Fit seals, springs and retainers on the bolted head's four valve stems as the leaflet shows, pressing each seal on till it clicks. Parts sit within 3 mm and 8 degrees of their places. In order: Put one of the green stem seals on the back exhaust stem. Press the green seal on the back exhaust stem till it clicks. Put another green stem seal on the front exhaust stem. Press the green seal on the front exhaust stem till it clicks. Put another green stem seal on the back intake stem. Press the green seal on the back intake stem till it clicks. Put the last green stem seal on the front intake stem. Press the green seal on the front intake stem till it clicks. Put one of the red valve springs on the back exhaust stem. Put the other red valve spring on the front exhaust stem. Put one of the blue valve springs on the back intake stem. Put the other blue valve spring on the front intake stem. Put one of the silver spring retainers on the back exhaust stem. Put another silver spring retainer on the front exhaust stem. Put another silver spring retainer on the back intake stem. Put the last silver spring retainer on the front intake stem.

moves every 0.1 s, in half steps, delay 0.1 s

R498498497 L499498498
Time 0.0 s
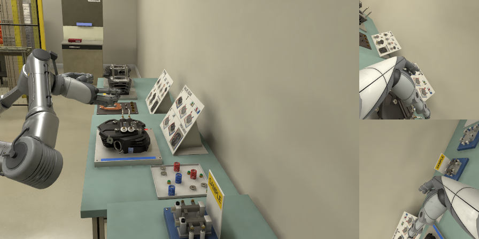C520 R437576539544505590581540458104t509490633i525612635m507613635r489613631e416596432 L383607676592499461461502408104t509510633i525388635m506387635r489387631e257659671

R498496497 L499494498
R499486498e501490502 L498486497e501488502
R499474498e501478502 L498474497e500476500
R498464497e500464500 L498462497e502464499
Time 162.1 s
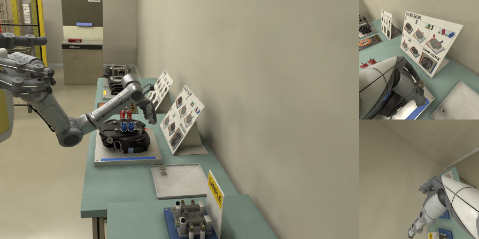C520 R438528406591505540535540416104t509490633i525612635m507613635r489613631e353549337 L474646641536589472484476404012t516469622i518430624m507453575r489456567e386644594

L431472589491494501500e472468547
L431472589491494501500
L431474589490494500500
L431478589492494499500
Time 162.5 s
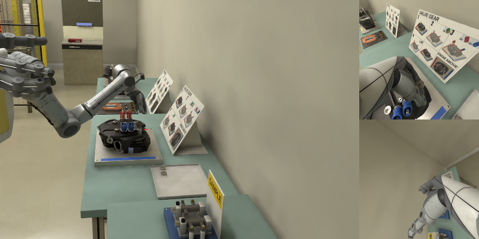C520 R438528406591505540535540416104t509490633i525612635m507613635r489613631e353549337 L461641659537587467488469406012t516469622i518430624m507453575r489456567e381638603

L431480589492494499500
L429484590490494500500
L428488588490494500500
L427492587493494500500
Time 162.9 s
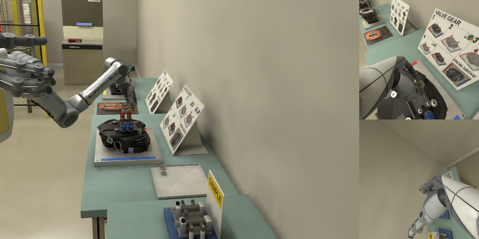C520 R438528406591505540535540416104t509490633i525612635m507613635r489613631e353549337 L447638677539583461491461408012t516469622i518430624m507453575r489456567e376630611

L425500585493494500500
L430514574493494500500
L439530558496494501500
L459540529
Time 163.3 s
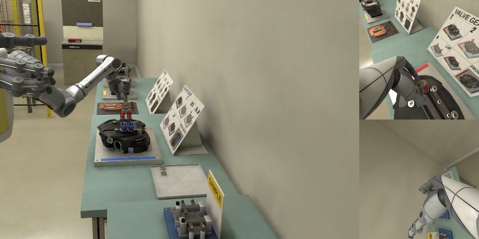C520 R438528406591505540535540415104t509490633i525612635m507613635r489613631e353549337 L433639694541581457494455411012t516469622i518430624m507453575r489456567e372620619

L480542502
L495532489
L499520488
hold
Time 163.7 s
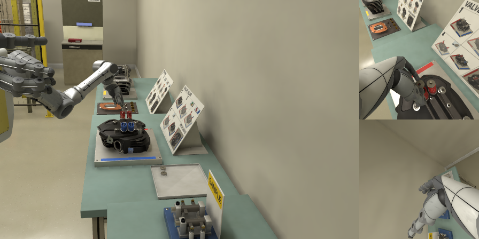C520 R438528406591505540535540415104t509490633i525612635m507613635r489613631e353549337 L429647695541581458495456411012t516469622i518430624m507453575r489456567e370622618

hold
hold
hold
hold
hold
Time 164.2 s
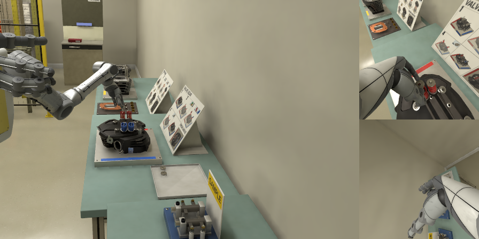C520 R438528406591505540535540415104t509490633i525612635m507613635r489613631e353549337 L429648695541581458496456410012t516469622i518430624m507453575r489456567e370623617

L497498500499500498500
hold
hold
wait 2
L498498494
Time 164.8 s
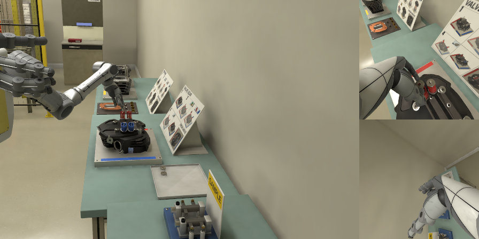C520 R438528406591505540535540415104t509490633i525612635m507613635r489613631e353549337 L429648695541581458495455411012t516469622i518430624m507453575r489456567e370623617

L497498492501500502500
L499502491
L500506493
L498508494
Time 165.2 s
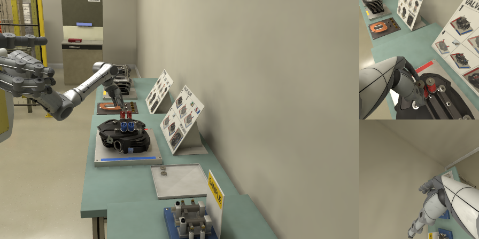C520 R438528406591505540535540415104t509490633i525612635m507613635r489613631e353549337 L429648694541581458496456410012t516469622i518430624m507453575r489456567e370624617

L497504495
L498502497
hold
hold
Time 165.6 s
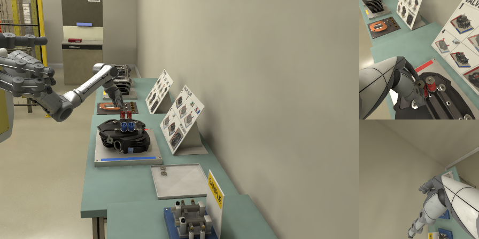C520 R438528406591505540535540415104t509490633i525612635m507613635r489613631e353549337 L430650693541581458496456410012t516469622i518430624m507453575r489456567e369625616

hold
L498502497
L498508494503500500500
L499510491506500501500
L498508494
